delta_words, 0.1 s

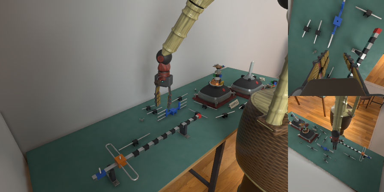R 88 516 879, -1 100 0, 88 1 -47, 54. Base. Camera 1432, -2 47 88, 100 5 0

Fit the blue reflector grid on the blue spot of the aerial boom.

R right 27 down 15 away 43 cw 8 tipright 1
